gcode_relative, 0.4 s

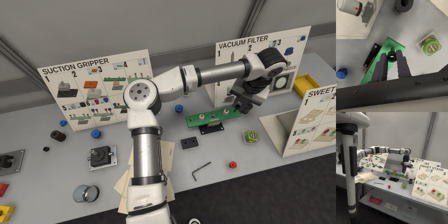R 613 -387 126, 0 1 -100, -71 -71 -1, 19. Base. Camera 354 -57 655, 49 -7 -87, -21 -98 -4

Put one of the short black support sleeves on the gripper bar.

G91 G1 X-0.6 Y-0.1 Z-16.4 A0.0 B0.0 C0.0 S0.0
